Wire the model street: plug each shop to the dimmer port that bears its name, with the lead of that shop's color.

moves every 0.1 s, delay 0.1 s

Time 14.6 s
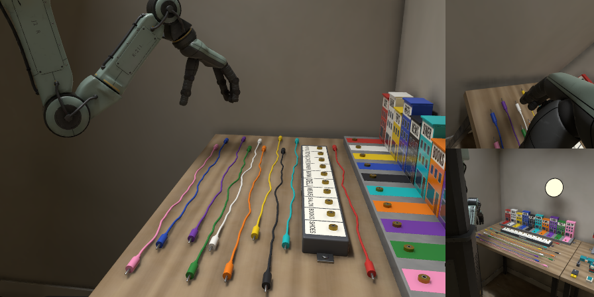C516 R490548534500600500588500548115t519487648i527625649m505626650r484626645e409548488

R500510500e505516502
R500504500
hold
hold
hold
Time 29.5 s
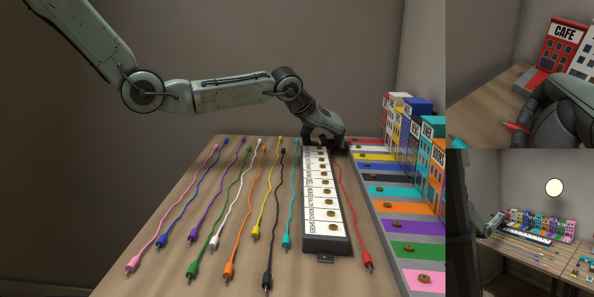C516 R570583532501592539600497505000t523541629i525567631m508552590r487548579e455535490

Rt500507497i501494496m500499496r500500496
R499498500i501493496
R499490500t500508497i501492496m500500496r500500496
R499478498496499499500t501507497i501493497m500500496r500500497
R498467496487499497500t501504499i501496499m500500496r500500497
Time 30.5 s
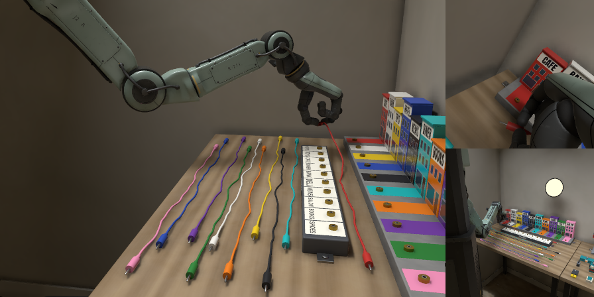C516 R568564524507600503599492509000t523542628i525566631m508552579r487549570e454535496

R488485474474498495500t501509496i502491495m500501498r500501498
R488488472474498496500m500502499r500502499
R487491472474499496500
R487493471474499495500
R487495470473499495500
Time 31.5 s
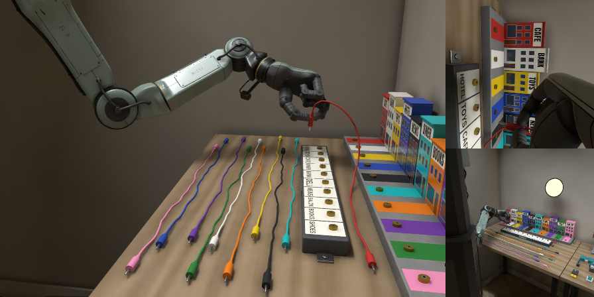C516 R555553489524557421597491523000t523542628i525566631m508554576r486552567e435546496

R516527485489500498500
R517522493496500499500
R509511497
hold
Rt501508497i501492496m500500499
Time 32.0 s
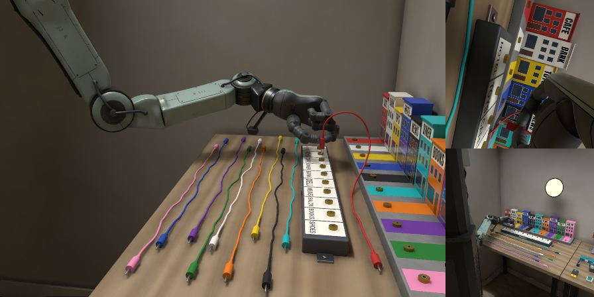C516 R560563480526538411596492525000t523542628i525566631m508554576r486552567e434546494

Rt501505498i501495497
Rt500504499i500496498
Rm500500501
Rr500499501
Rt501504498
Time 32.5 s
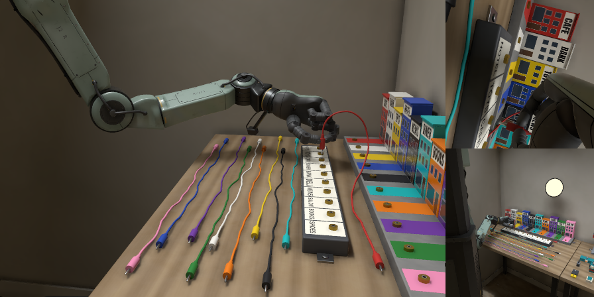C516 R560563480527539412596492525000t522542629i525566631m508554576r486552567e434547494

hold
hold
hold
R501502500499500502500t501506497i501494496
R501504500499500503500t501508497i501492496
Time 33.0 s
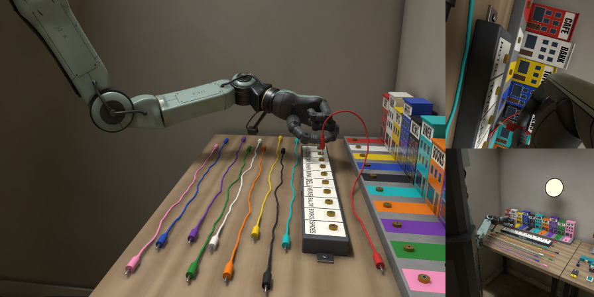C516 R560563480527539412596492525000t523542629i525566631m508554576r486551568e434547494

R501505500499500502500t501508496
R500505500t501509496i502492496r500501499
R500504501m500500499
R500504501
R500503500
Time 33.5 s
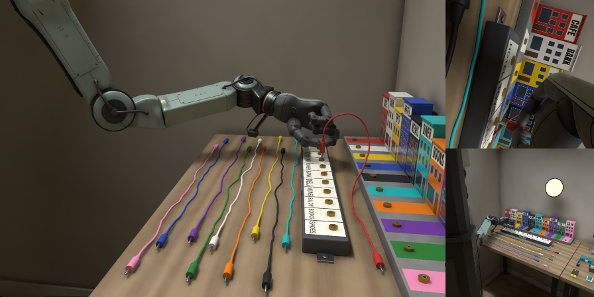C516 R560566480525538411597495526000t523542629i525566631m508554576r486552568e435546495

R500502500
hold
R500501500
hold
hold
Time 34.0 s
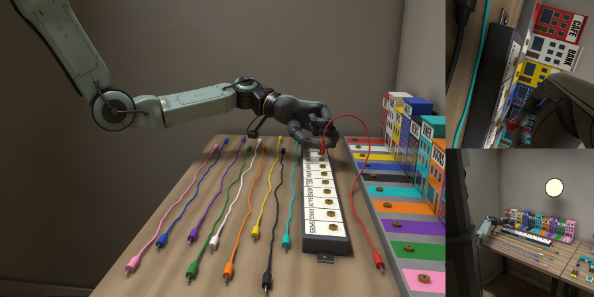C516 R560567480525538411597495526000t522542629i526566631m508554576r486552567e435546495

hold
R500504500501500498500
R500508500501500497500
R499510500t502510495i501490494
R500510500500500499500t503512495i501488493
R500510500t503513494i502486492
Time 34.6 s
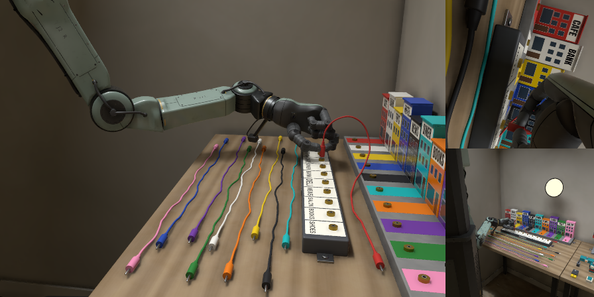C516 R560569480526538411596492525000t522542629i525566631m508554576r486552567e434546494

R500509500t504515492i503485490
R500507500t504517491i503484489
Ri502483489
R500503499i502482488
R500500500t505517491
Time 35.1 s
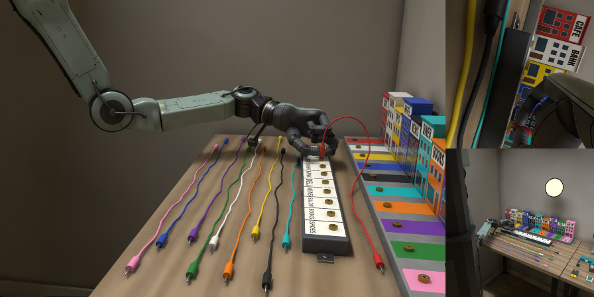C516 R560571480527538411596492525000t521543628i526566632m508554576r486552567e434546494

R500499500
R501499500
hold
Rt505516492i503485490
Rt504513494i503488493
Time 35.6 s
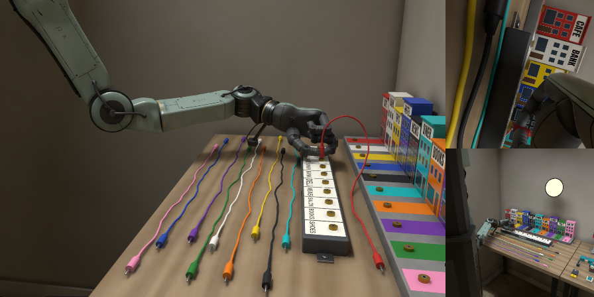C516 R560571480526538411596492525000t521542629i525566631m508554576r486552567e434547494

R500500500t501504498i500496498
Rt499500500i498500500
Rt499499500
R499499500t500498500i499501500
R499495498500500498500
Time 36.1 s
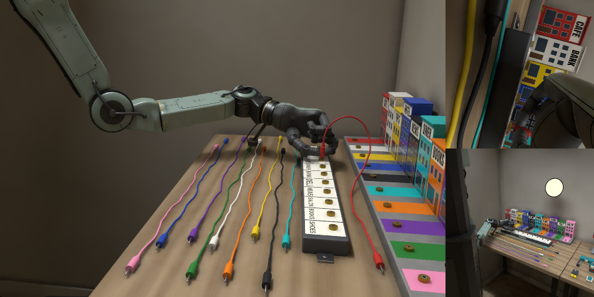C516 R560571480527538411596492525000t521542629i525567632m508554576r486552567e434547494

R499491497501500496500t500496500i499503499
R500493498501500497500t500494500i498508499m500499504r500498503
Rt501496500i498509498m500498508r500497507
Rt501499500i499506499m500498509r500497508
Rt501502500i500501500m500500508r500499507
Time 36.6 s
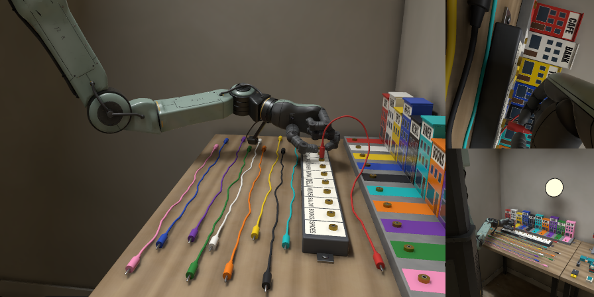C516 R560568479528538412596488525008t521536629i524574631m508553580r487550571e433547494

Ri500498500m500500507r500499506
R499499500t500504500i501495500r500500504
Rt500504500i501495500m500500502
Rt500503500i501495500
Rt500502500i500495500
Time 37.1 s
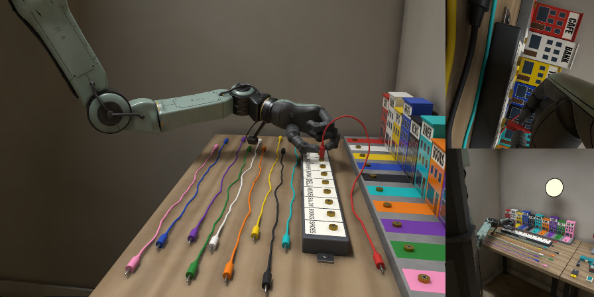C516 R560568479528538412596488525003t522540629i524572631m508552589r487548580e433547494

R500501500t500502500i500495500
Rt500503500i500495500
Rt500502498i500497498
Rt501508495i502492494m500500497r500500497
R500502500t502514492i503486491m500500496r500500496
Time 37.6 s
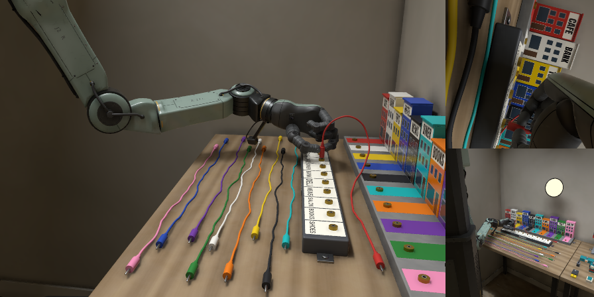C516 R560568480528538412596488525000t522542629i524567631m508552589r487549580e433547494

R500502501t502516492i503485491
Rt502516492i503484491m500500496r500500497
R501503501i503484490m500500496r500500497
Rt503516492m500500496r500500497
Rm500500496r500501497
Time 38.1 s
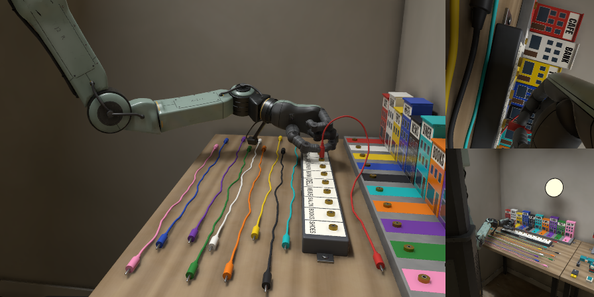C516 R560569480528538412596488525000t521543628i525567631m508552583r487549574e433547494

Rm500500496r500501497
hold
Rt504519490i504481488m500501497r500501497
R501504500t504520488i504480486r500501497
R501507500i505479486m500501498
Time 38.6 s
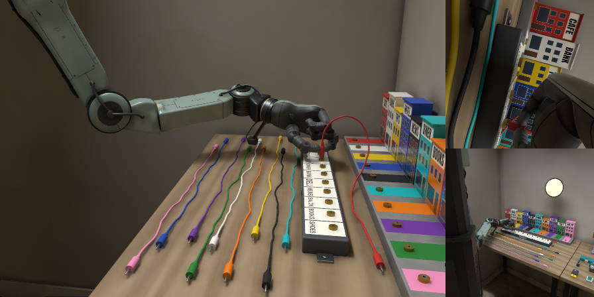C516 R560569480528538412596488525000t521543628i525567631m508552578r487550570e433547494

R501510500t504521488m500501499r500501498
R501513500
R501511500
hold
R501507500
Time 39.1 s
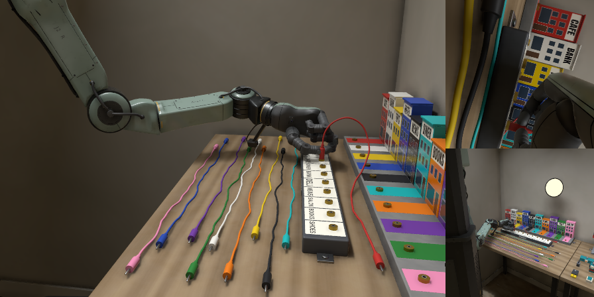C516 R560570480528538412596487525000t520544628i524567631m508554576r486551567e433547494

R501505500
hold
hold
R500502500t503511495i502489494
R500500502t500499500i500499500
R498494506i500501500
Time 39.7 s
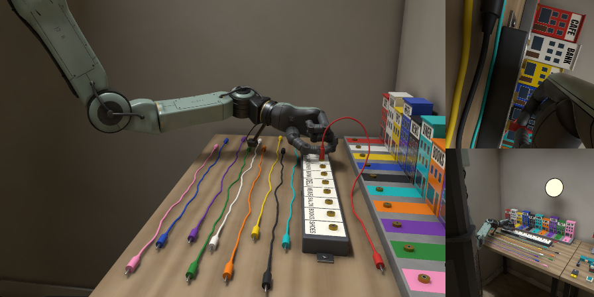C516 R560570480528538412596488525000t520544628i524567631m508554576r486551567e433547494

R496487510501500500500
R495475509505501500500t500499500i500501499
R495469503510503501500t501496500i500505499m500499504r500499504
R497473484514504502500t502493500i499508499m500499507r500498506
R500481469516504503500t502493501m500500507r500499506
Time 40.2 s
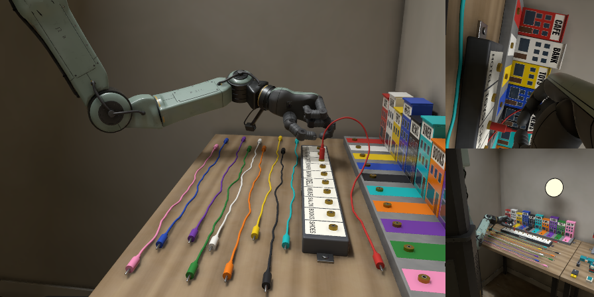C516 R558561483526545415597487523001t520542628i524570631m508554577r487551568e433547495

R501490476510503502500t501497501m500500507r500499507
R500496492m500500506r500499506
Rt501501500i500501500m500499505r500499505
R500500501500500500500
Rm500500502
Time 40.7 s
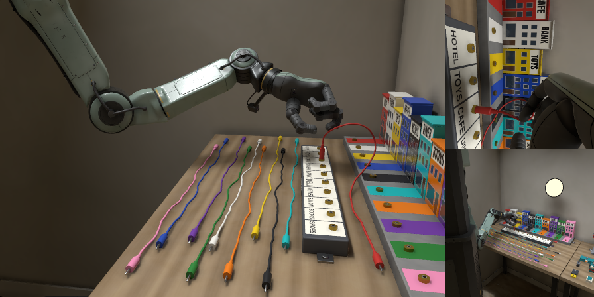C516 R557556475522558422598486517009t522536629i523576630m508553588r487549578e435547492

Rr500500501
hold
hold
hold
Rt500499501i500500502
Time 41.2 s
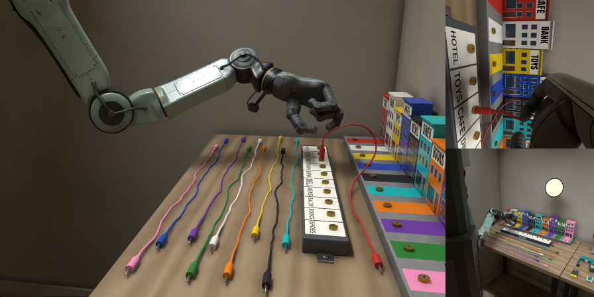C516 R557556475522558422598486517009t522537629i524577630m508553590r487549580e435546492

Rt500493508i498508510
Rt500478518i496525518
Rt499462518i496536516
Rt500465511i498536506
Rt498473501i500520500
